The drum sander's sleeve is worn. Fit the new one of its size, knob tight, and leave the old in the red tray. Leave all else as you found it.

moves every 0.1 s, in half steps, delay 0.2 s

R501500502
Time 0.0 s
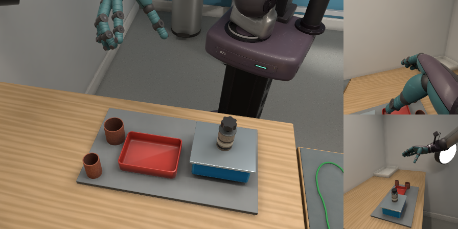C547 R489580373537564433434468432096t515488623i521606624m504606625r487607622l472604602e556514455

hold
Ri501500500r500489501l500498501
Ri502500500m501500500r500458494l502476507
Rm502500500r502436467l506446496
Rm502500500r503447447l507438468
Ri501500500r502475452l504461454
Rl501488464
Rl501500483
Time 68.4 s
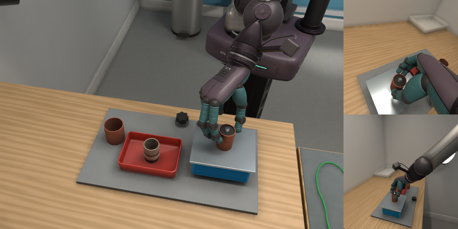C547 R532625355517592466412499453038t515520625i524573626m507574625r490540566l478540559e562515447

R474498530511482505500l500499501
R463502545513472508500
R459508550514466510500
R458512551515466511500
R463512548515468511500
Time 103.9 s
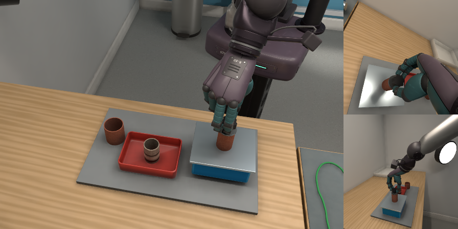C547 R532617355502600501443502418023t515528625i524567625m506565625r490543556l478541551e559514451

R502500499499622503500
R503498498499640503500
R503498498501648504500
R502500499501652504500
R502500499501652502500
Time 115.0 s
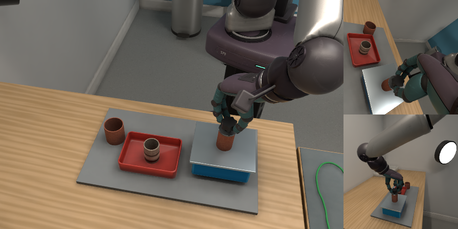C547 R532618355499600500447500585023t512527624i524565625m506565625r490543556l478541551e569528411

hold
Rt512520494m499489496
hold
hold
R501498502500498500500t510516496i498491497m500492497
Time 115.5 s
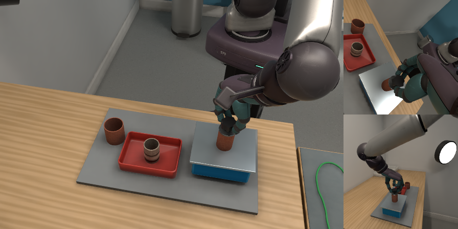C547 R532618355500600500461500592022t512527624i524565625m506565625r490543556l478541551e569530408

R499498503500494500500t503505499i499497499m500497499
R499498503500490500500t500499500i500501500m500501500
R499498503498490501500t500497500i500503500m500503500
R499498503500490500500t500495500i500505500m500505500
R499496503500492500500t503487500i500514500m500515500r500499502l500500503
R499484503t503489500i500511500m500513500r500498506l500499503
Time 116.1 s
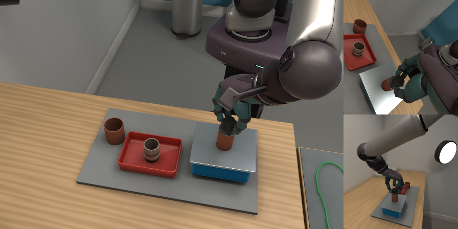C547 R532617355500600500457500591026t511526624i524567625m506566625r490543556l478541551e569530409

R499470503498496501500m501508500r500499505l501498506
R502458506493492505500t502498500r500499503l500499503
R503450508488488508500r500500502
R504448512480480514500r500500502l500500502
R503446515474474515500r500500502
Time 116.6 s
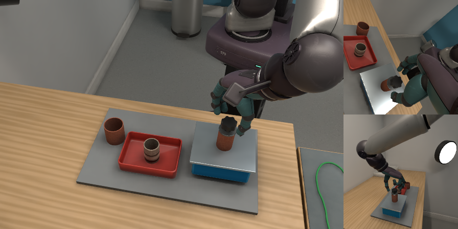C547 R532614355499600499454500589051t514514624i524579625m506580625r490541561l478540556e569528411

R504446517470470516500r500500502
R505446518468468517500r500500502l501500502
R505448518467468516500r500500502
R504448519467468516500
R503454518471474510500r500499501
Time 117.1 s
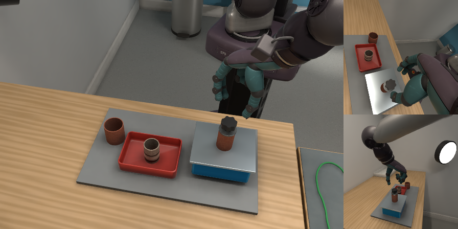C547 R533604357491598483440509579050t515514624i524579625m507579625r490541564l478540558e570520427

R503460518477480509500
R502474513486488505500
R500484507
hold
hold
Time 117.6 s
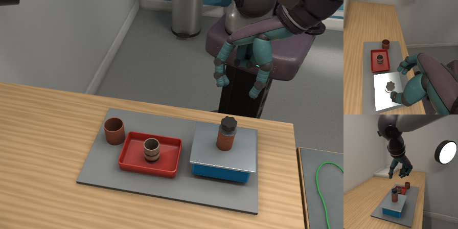C547 R534596359488592464426516566050t515514624i524579625m507579625r490540566l479540559e566515444

hold
hold
hold
hold
hold
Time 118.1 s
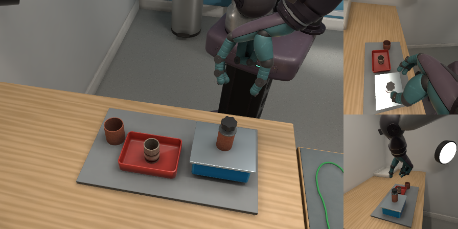C547 R534595359488592463426517565050t515514624i524579625m507579625r490540566l479540559e566515445

hold
hold
hold
hold
hold
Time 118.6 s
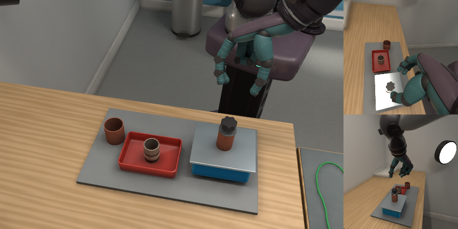C547 R534595359488592463426517565050t515514624i524579625m507579625r490540566l479540559e566515445

done
